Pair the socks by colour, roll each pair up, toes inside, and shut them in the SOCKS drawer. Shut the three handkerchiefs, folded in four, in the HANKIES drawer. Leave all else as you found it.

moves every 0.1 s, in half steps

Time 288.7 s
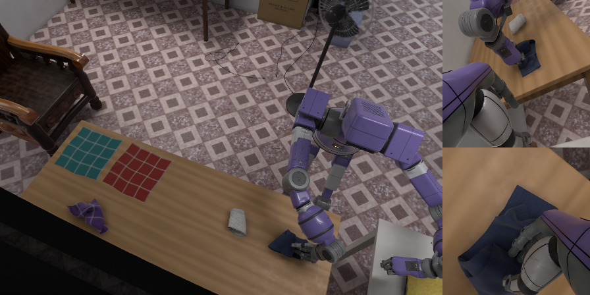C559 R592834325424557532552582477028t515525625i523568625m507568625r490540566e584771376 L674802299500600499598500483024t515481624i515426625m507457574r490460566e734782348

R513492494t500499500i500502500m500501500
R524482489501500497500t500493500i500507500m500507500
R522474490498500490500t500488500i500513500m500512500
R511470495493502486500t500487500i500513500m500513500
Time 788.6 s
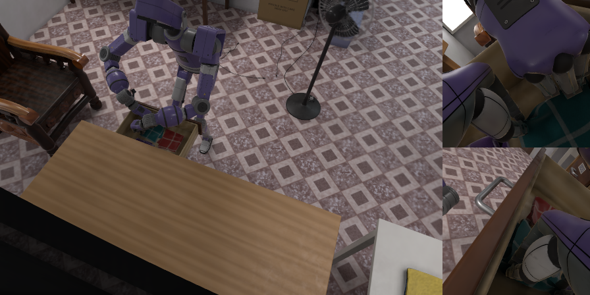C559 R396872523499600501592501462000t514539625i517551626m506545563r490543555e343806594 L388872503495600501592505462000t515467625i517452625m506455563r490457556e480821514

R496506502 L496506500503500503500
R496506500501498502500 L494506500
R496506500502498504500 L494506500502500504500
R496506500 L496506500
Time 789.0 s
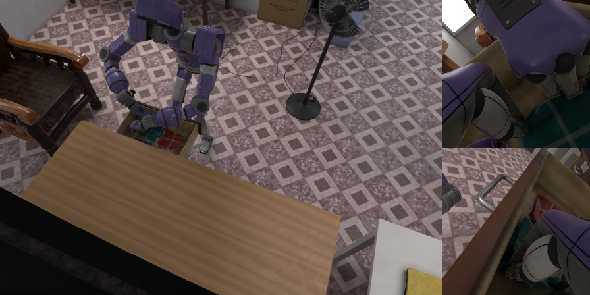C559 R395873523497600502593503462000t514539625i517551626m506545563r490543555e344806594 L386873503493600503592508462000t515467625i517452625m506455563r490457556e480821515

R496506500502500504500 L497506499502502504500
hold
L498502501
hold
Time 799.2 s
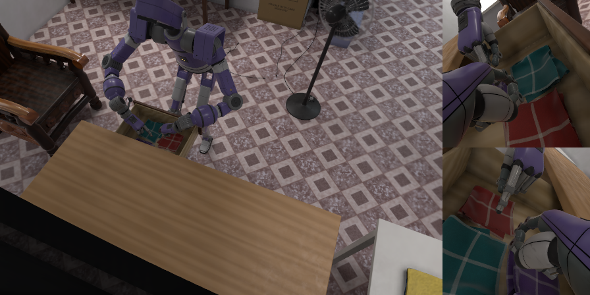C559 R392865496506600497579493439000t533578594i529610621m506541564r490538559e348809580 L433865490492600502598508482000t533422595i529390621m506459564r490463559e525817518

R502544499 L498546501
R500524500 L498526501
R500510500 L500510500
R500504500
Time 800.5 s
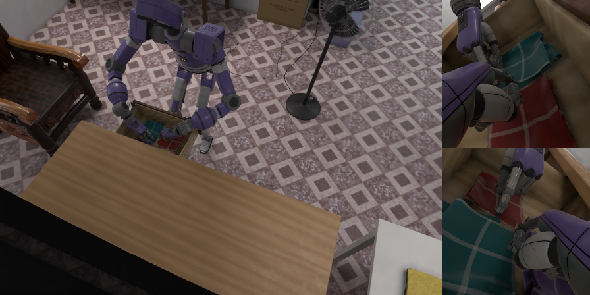C559 R393875497506600496579493439000t533578594i529610621m506541564r490538559e352814580 L433875491492600501598509482000t533422595i529390621m506460564r490463559e523820520

hold
hold
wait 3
R500502500 L500502500
hold
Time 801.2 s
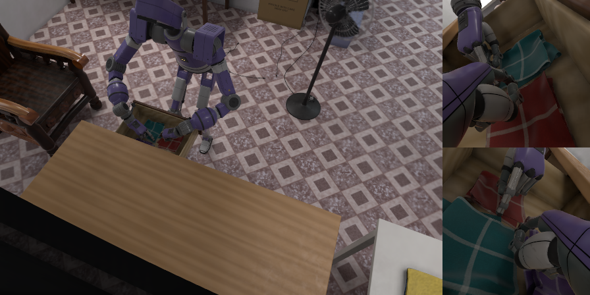C559 R393876497505600496579493439000t533578594i529610621m506541564r490538559e353814581 L433876491492600501598509482000t533422595i529390621m506460564r490463559e522820521

R500504500 L500504500
hold
R500502500 L500502500
R500502500 L500502500
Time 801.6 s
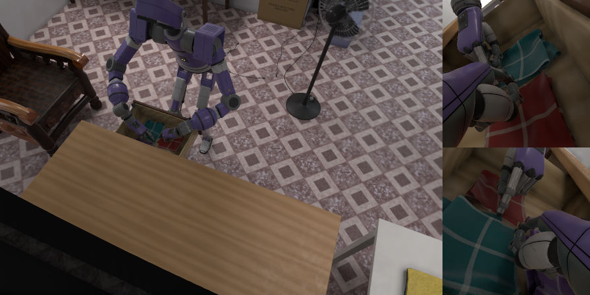C559 R393876497505600496579493439000t533578594i529610621m506541564r490538559e353814580 L433876491492600501598509482000t533422595i529390621m506460564r490463559e522820521

hold
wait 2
L500502500
R500502500
L500502500
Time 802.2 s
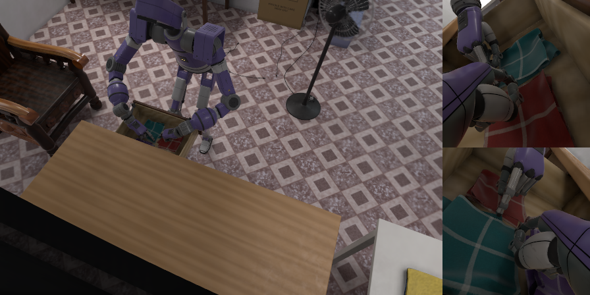C559 R393877497505600496579493439000t533578594i529610621m506541564r490538559e353814580 L433877491492600501598509482000t533422595i529390621m506459564r490463559e522820521

R500504500 L500502500
L500504500
hold
L500502500
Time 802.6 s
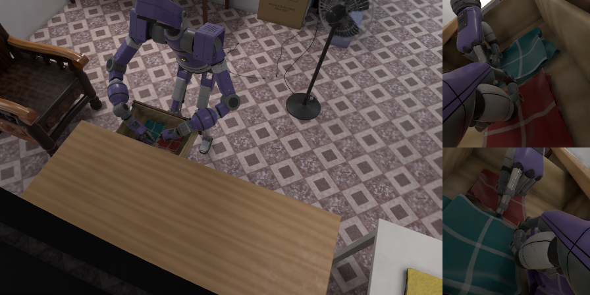C559 R393877497506600496579493439000t533578594i529610621m506541564r490538559e353814580 L433877491491600501598509482000t533422595i529390621m506460564r490463559e522820521

L500502500
R500502500
L500502500i500501500
L500504500
hold
R500504500 L500502500
hold
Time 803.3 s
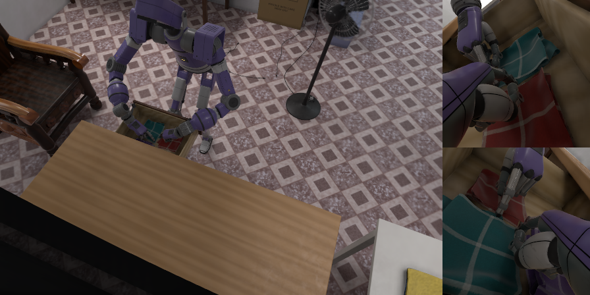C559 R393877497506600496579493439000t533578594i529610621m506541564r490538559e353814580 L433878491491600501598509483000t533422595i529390621m506459564r490463559e522821521

R500502500
Ri499499500
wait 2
Ri500498501
Li499502501
L498502496
L498502494
L496502491
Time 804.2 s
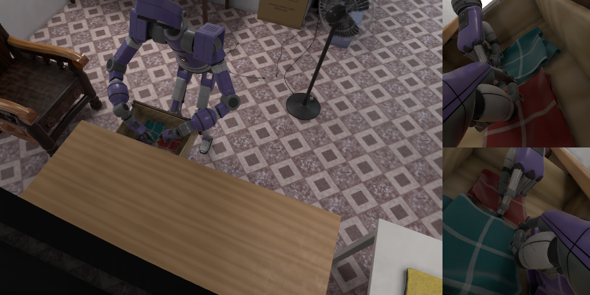C559 R393877497506600496579493439000t533578594i529610621m506541564r490538559e353814580 L433878490491600502598509482000t533422595i529390621m506459564r490463559e522821521

L495502489
L493502488
L492504486i500502501
L494502485
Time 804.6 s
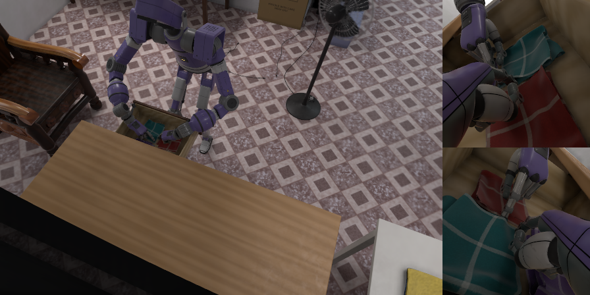C559 R393877497506600496579493439000t533578594i529610621m506541564r490538559e353814580 L431878488491600502598509482000t533422595i529390621m506459564r490463559e519821519

R500504500 L494502485
Ri500498501 L495502487
R500502500 L495504487i499502501
L495502487
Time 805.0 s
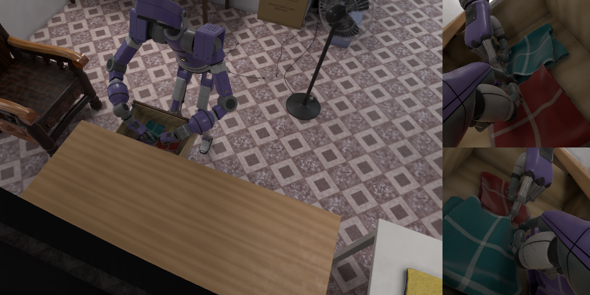C559 R393877497506600496579493439000t533578594i529610621m506541564r490538559e353814581 L430878485491600502598509482000t533422595i530390621m506459564r490463559e517821518

L496502491i498503501
L497502493
L498502494
hold
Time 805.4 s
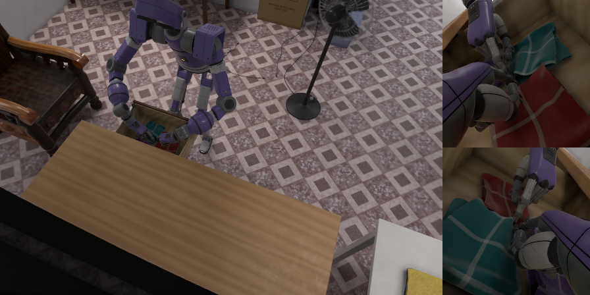C559 R393877497506600496579493439000t533578594i529610621m506541564r490538559e353814581 L429878484491600502598509482000t533422595i529391622m506460564r490463559e516820517

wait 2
Li498501500
Ri500498500
R500498500 L502502499500500500500
R500490500
R499480498 Li500501501
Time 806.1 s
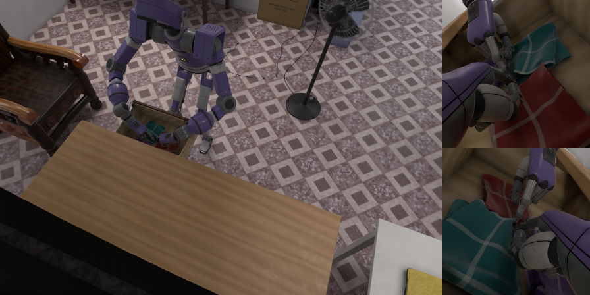C559 R393876497506600496579493439000t533578594i529608621m506541564r490538559e353814581 L429878484491600502598510482000t533422595i528390621m506459564r490463559e516820517

R497472499i500501500 L500502500
R498468501500498500500
R500470504500496500500i500501500
R504474514500494500500 Li500501500
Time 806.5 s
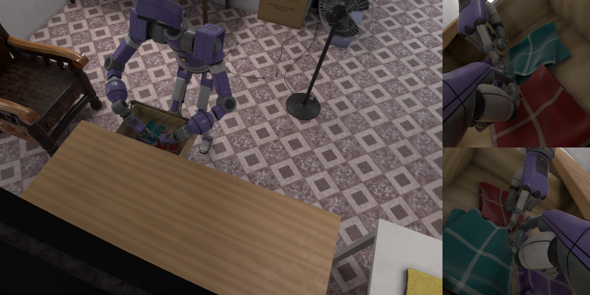C559 R393870497506600496580493440000t533578594i529609621m506541564r490538559e351812581 L429878484490600502598510482000t533422595i528390622m506460564r490463559e516820517

R508478529500492500500 Li501501500
R513486536500490500500
R517494536500488500500
R522502536500488500500
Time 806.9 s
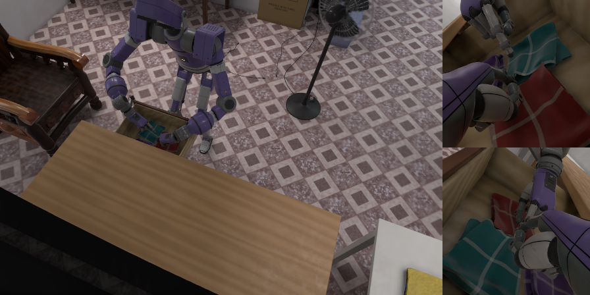C559 R396867504505600496584493447000t533578594i529610621m506541564r490538559e348810585 L429878484490600502598510482000t533422595i529390621m506459564r490463559e516820517

R523508538502488499500
R521512535502490499500
R518516527500490500500
R511520515
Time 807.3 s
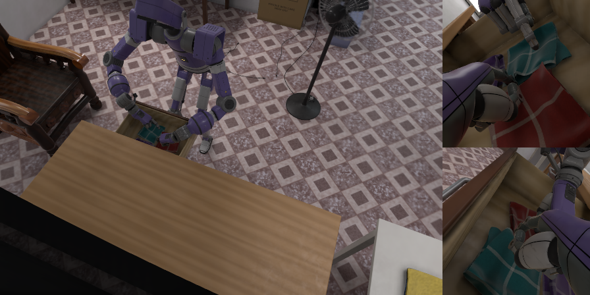C559 R400869511506600497588494454000t533578594i529610621m506541564r490538559e348811589 L429878484490600502598510482000t533422595i529390621m506459564r490463559e516820517

R508526508
R504528505
R503524503
R503516501500498500500
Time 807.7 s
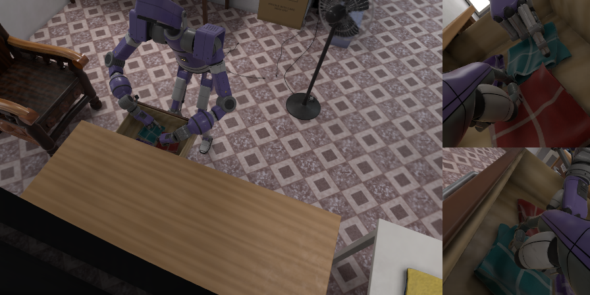C559 R402874513506600497589493454000t533578594i529610621m506541564r490538559e350813589 L429878484490600502598510482000t533422595i529390621m506460564r490463559e516820517

hold
hold
hold
R500502500
R501504502
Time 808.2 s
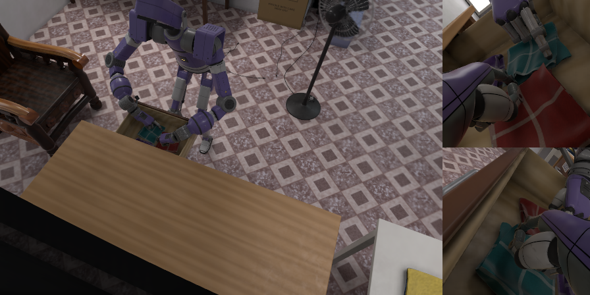C559 R402875513506600497589494455000t533578594i529610621m506541564r490538559e350813589 L429878484490600502598510482000t533422595i529390621m506460564r490463559e516820517

R502504506
R503502507
R502502510
R503502512
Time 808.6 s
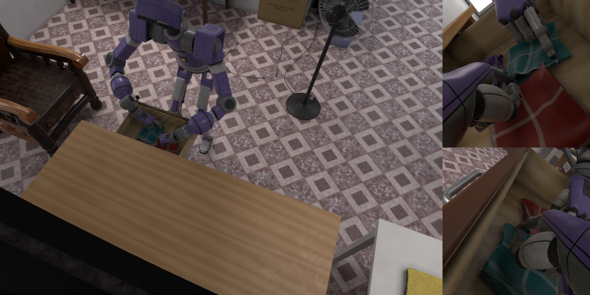C559 R402876514506600497589494455000t533578594i529610621m506541564r490538559e350813590 L429878484490600502598510482000t533422595i529390621m506460564r490463559e516820517

R502500510 Li501501501
R503500507
R502500504
hold
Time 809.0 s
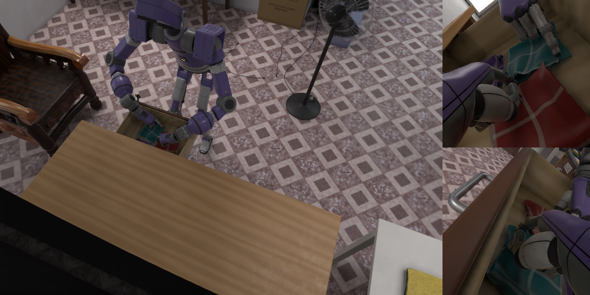C559 R403876516506600497589493455000t533578594i529610621m506541564r490538559e350813592 L429878484490600502598510482000t533422595i529390622m506460564r490463559e516820517

Li500501500
hold
R500498500
R500492500
R499486498 Li500502500
R499488492
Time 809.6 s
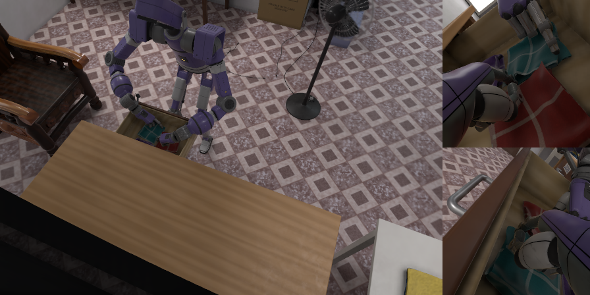C559 R403874516506600497589493455000t533578594i529610621m506541564r490538559e349813592 L429878484490600502598510482000t533422595i529390621m506460564r490463559e516820517

R497492484
R497498484
R498506486
R500514494 Li500502501
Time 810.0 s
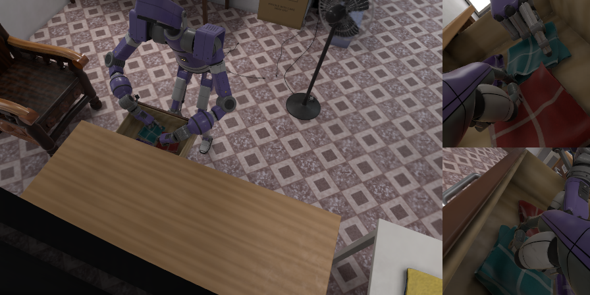C559 R402874513506600497589493455000t533578594i529610621m506541564r490538559e350813589 L429878484491600502598510482000t533422595i529390621m506460564r490463559e516820517

R499518498
hold
Li499502501
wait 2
Li499502501
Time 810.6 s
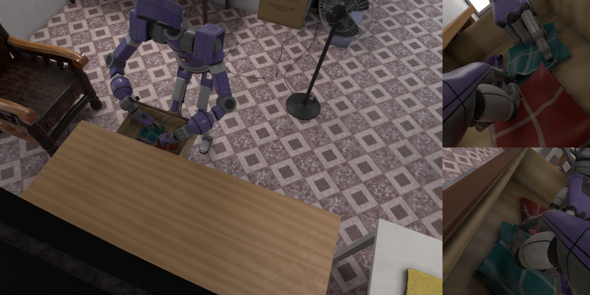C559 R402876513506600497589493455000t533578594i529610621m506541564r490538559e351814589 L429878484491600502598510482000t533422595i529390621m506459564r490463559e516820517

R500502500
hold
R500502500
R500502500
R500502500 L499502498499500498500
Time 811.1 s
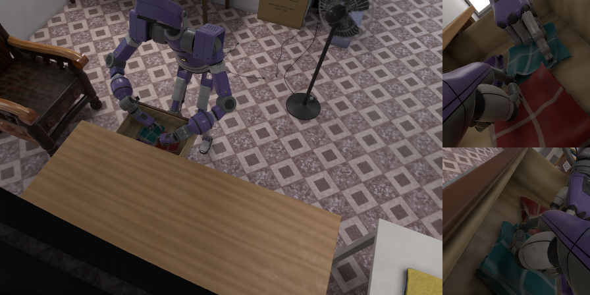C559 R402877513506600497589493455000t533578594i529610621m506541564r490538559e351814589 L429878484490600502598510482000t533422595i529390621m506460564r490463559e516820517

R500504500
L500502500i500502501
hold
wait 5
R501502502
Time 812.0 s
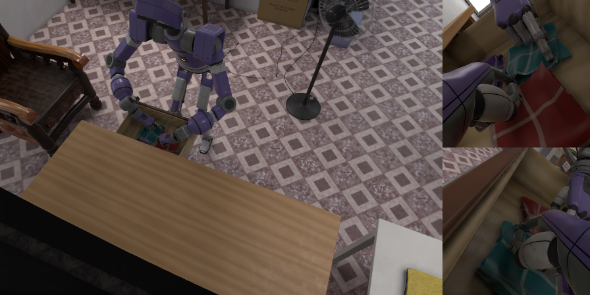C559 R402877513506600497589493455000t533578594i529610621m506541564r490538559e351814589 L429878484491600502598509482000t533422595i529390622m506460564r490463559e516820517

R502502506
R501502508
R502502510
R502502510
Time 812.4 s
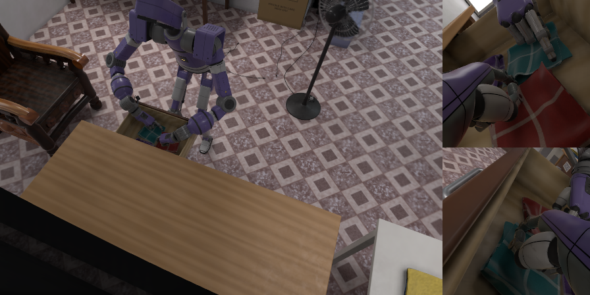C559 R403877514506600497589493455000t533578594i528611621m506541564r490538559e351814590 L429878484491600502598509482000t533422595i529390621m506460564r490463559e516820517

R502502510
R501502508i501499501
hold
Ri501498501
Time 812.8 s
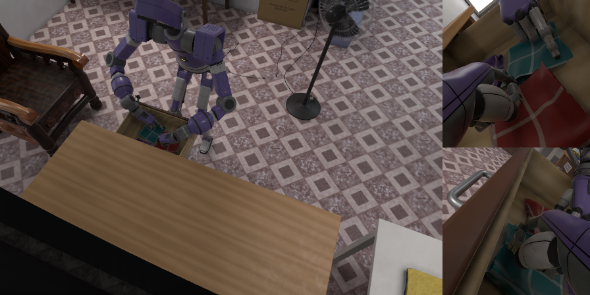C559 R403877516506600497589493455000t533578594i528611621m506541564r490538559e350814592 L429878484491600502598509482000t533422595i529390621m506460564r490463559e516820517

hold
Ri501497501
R501502502
Li499502501
R502502504i501497501
R502502506
R502502510
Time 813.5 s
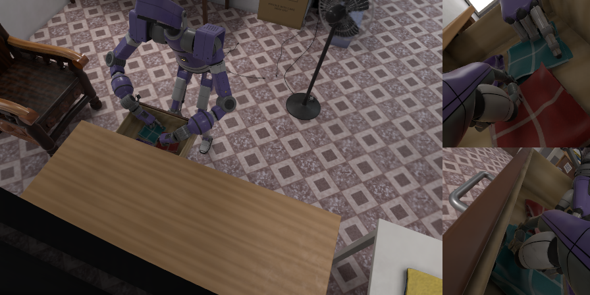C559 R403877516506600497589493455000t533578594i529610621m506541564r490538559e350814592 L429878484491600502598510482000t533422595i529390622m506460564r490463559e516820517

R503502512i501497500 Li499501500
R503502512
R502502510
R503502507i501499501
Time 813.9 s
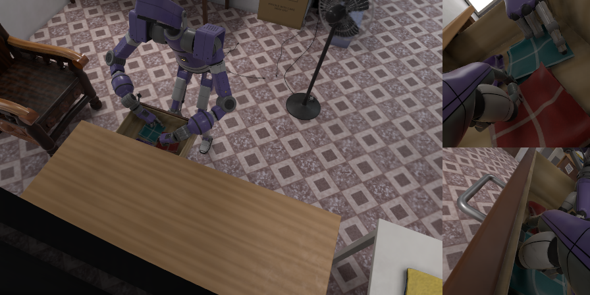C559 R404877519506600497589493455000t533578594i529609621m506541564r490538559e350813594 L429878484491600502598509482000t533422595i528390621m506460564r490463559e516820517

hold
R501502502
Li500502501
Ri501499500
hold
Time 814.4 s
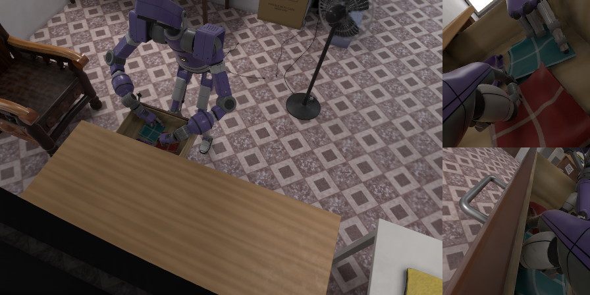C559 R404877519506600497589493455000t533578594i529609621m506541564r490538559e350813594 L429878484491600502598509482000t533422595i529390621m506460564r490463559e516820517

R500496500 L500494500
R500482500 L500482500
R498464496 L499464498i500501500
R498448494i499501500 L499448498i500499499
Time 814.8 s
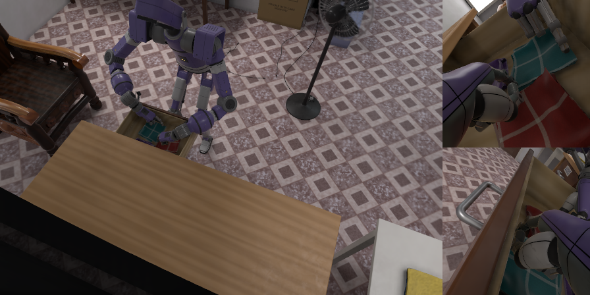C559 R404872519506600497589493455000t533578594i530608622m506541564r490538559e348812594 L429872483491600501598509482000t533422595i529392622m506460564r490463559e517819516

R496436495500504500500 L500434500501498502500
R491428495499508498500 L505426502501494502500
R486420497499510498500 L514420503501492502500
R482418499498510496500 L522416501502490504500
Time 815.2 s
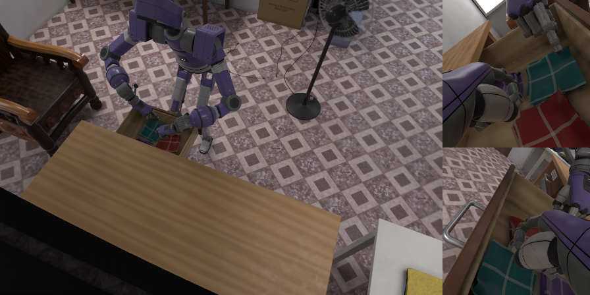C559 R401855518506600496586492450000t533578594i529610621m506541564r490538559e344806595 L431855484490599501599510487000t533422595i529391621m506460564r490463559e522816514

R479426502500510496500 L527424502502490504500
R474432505499512498500 L529430503502490504500
R472442510498512496500 L535444505500488506500
R469452513498514494500 L536456504499484509500
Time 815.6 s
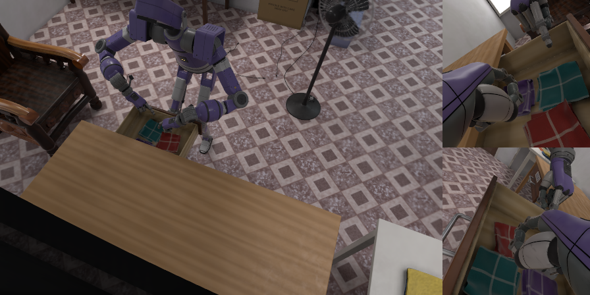C559 R396841520509599494581489442000t533578594i529610621m506541564r490538559e338799599 L438841484485599500599515496000t533422595i529391621m506459564r490463559e531810514

R465460519496516495500 L541464504500480511500
R460464528494518496500 L546468507498478512500
R455468537495518493500 L553474508498476512500
R449470543495518493500 L560476509499476513500
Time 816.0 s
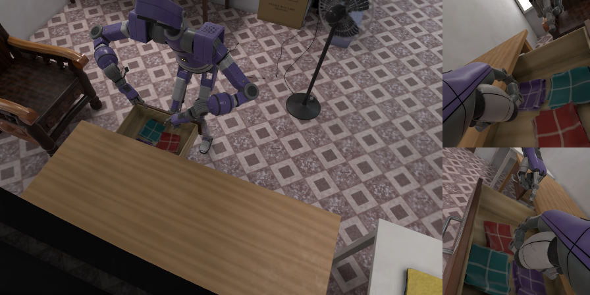C559 R387833526512599488572484432000t533578594i529610621m506541564r490538559e333785612 L449834486477597495596523513000t533422595i529390621m506459564r490463559e545804522

R444474548495518493500 L563480510499478513500
R445478549495516493500 L565484510498478512500
R445484549495514493500e504354529 L562488508498480510500e559438558
R441488551496516495500e518388533 L561492511498482510500e542474578
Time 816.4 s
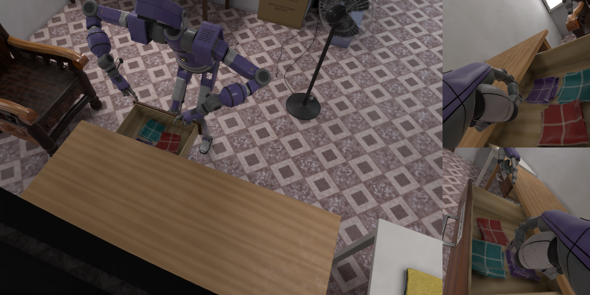C559 R375828537514597483562478425000t533578594i529610621m506541564r490538559e331753622 L462830488469595490591532527000t533422595i529390621m506460564r490463559e561790534

R440492549495516498500 L559496510499482509500e524502588
R453496542495512498500 L551498509499484507500
R468498531497508497500 L537500506499490503500
R485500515 L520504500
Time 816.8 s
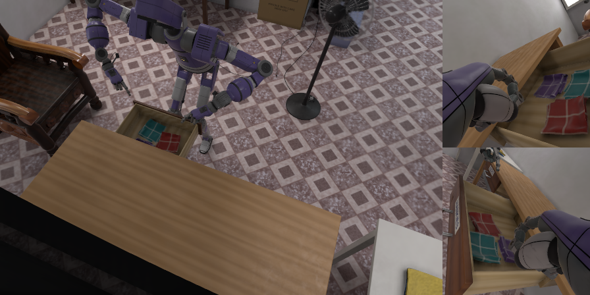C559 R365827545514597478555474421000t533578594i529610621m506541564r490538559e336744631 L472829489466593486586537535000t533422595i529390621m506459564r490463559e565791551

R495502504 L506502500500498500500
hold
hold
L500502500
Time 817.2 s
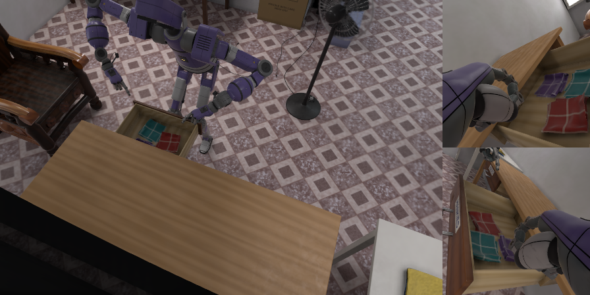C559 R365827545515597479555474421000t533578594i529610621m506541564r490538559e337744632 L472830489466593485586537536000t533422595i529390621m506460564r490463559e565791552

hold
Lt500502503i499500501
Lt499517517i496501501m500500502
Lt493550531i491502502m500499505r500499502
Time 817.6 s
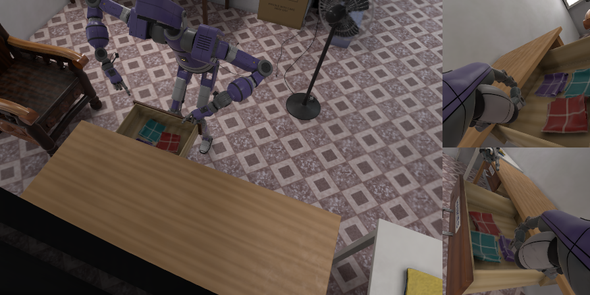C559 R365827545515597479555474421000t533578594i529610621m506541564r490538559e337744632 L472830489466593485586537536000t532432606i526391622m506460565r490463559e565791552

Lt488576525i491504502m500498507r500499504
Lt486566511i492504501m501499506r500498506
Lt488544498i495502501m500498505
Lr500498503
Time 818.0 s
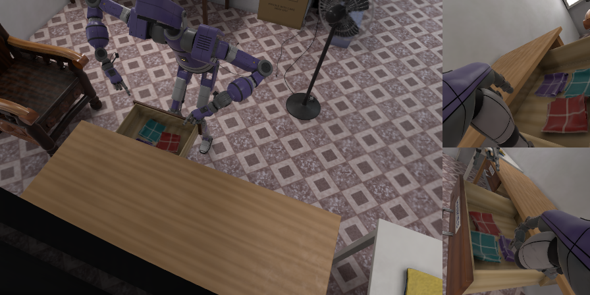C559 R365827545515597479555474421000t533578594i529610621m506541564r490538559e337744632 L472830489466593485586537536067t517508624i516394623m506457573r490461565e565791552

hold
hold
hold
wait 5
L501500513499500503500t500494502i499507502
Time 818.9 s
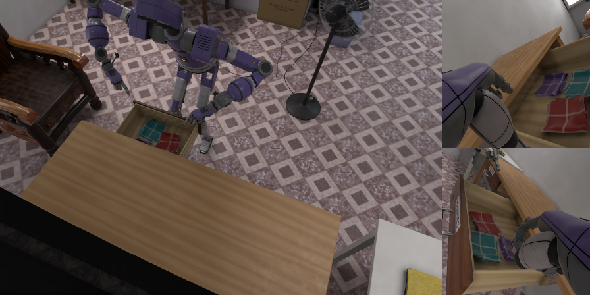C559 R365827545515597479555474421000t533578594i529610621m506541564r490538559e337744632 L472830489466593485586537536072t515512623i515394624m506457574r490460566e565791552

L504500529498500505500t500490502i499511502
L503500544497498508500t500492501i500509501
L502502556496498510500i500505500
L502506562495498513500t500497500i500504500
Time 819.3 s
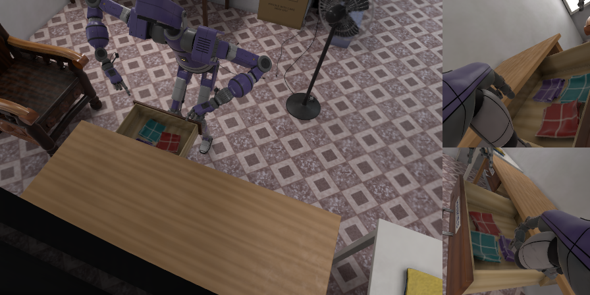C559 R365827545515597479555474421000t533578594i529610621m506541564r490538559e337744632 L472830498461590483583543536057t515503625i515405625m506457574r490460566e564793565

L501508565494498516500t500496500i500505500
L497510560494498516500t500496500i500505500
L495512554495498515500t500497500i500505500
L491516545495496513500t500497500i500505500
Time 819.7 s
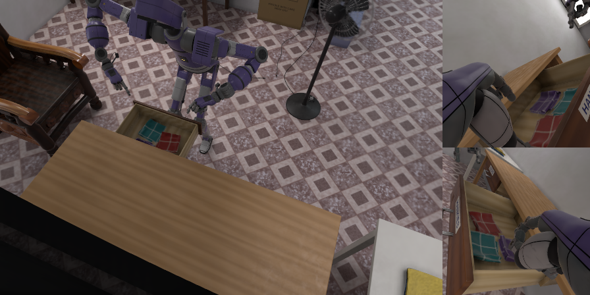C559 R365827545515597479555474421000t533578594i529610621m506541564r490538559e337744632 L472832511451584478577554535049t515498625i515411625m506457574r490460566e560793585

L489524541493496514500t500496500i500505500
L488538538493496514500i500505500
L484550535493496514500t500497500i500505500
L483560531493496514500t500497500i500505500
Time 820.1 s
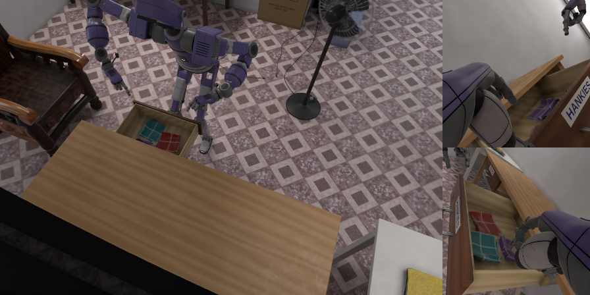C559 R365827545515597479555474421000t533578594i529610621m506541564r490538559e337744632 L468839519443577471569564535042t515495625i515418625m506457574r490460566e546799602

L484564529495496513500t500497500i500505500
L481564521494494511500t500497500i500505500e440530528
L478562516495494509500t500497500i500505500e464526507
L478558509496496506500t500497500i500505500e485522489
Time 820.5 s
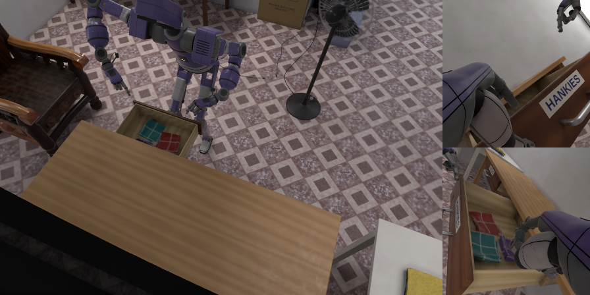C559 R365828545515597479555474421000t533578594i529610621m506541564r490538559e337744632 L464853524438570465561571534036t515491625i515424625m506457574r490460566e532806608

L479556502497496503500t500496500i500505500e492524482
L480554500499496503500t500496500i500505500e491524480
L481548497499496503500t500496500i500505500e490526481
L485538495t500495500i500505500e490522482
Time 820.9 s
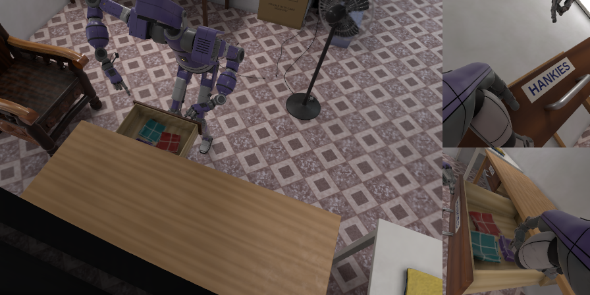C559 R365827545515597479555474421000t533578594i529610621m506541564r490538559e337744632 L459865524437567462558574535028t515487625i515429625m506457574r490460566e530811604

L490526496500498500500t500495500i500505500e493514488
L495514498t500495500i500505500e497508493
R500500500 L499504498500500500500t500495500i500505500
Lt500494500i500506500
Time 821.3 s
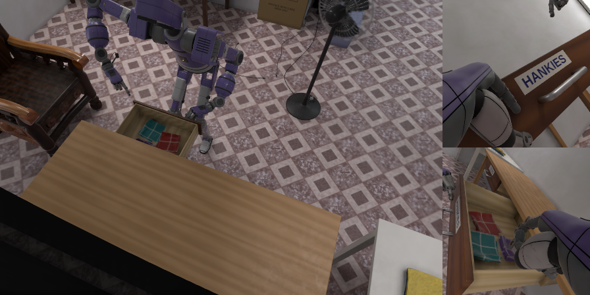C559 R365827545515597479555474421000t533578594i529610621m506541564r490538559e337744632 L458868523437567461557574535019t515481625i515435626m506457574r490460566e529814603

Lt500494500i500506500
Lt500494500i501506500
Lt500494500i501506500
Lt500494500i501506500
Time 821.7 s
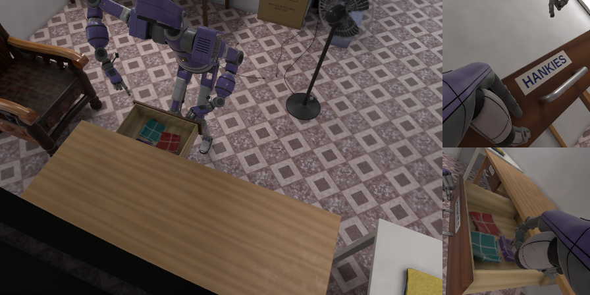C559 R365827545515597479555474421000t533578594i529610621m506541564r490538559e337744632 L458868523437567461557574535008t515473625i516443626m506457574r490460566e529814603

Lt500494500i500506500
Lt500494499i500505499
Lt500494499
Lt499495500
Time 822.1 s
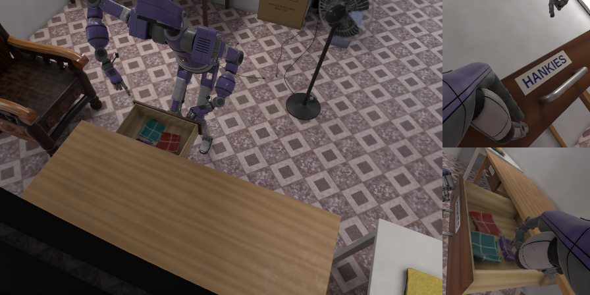C559 R365827545515597479555474421000t533578594i529610621m506541564r490538559e337744632 L458868523437567461557574535000t515466624i517449625m506457574r490460566e529814603

L499500498t500496500
L498500496t500496500
L498500496t500495500
L498500494t500495500
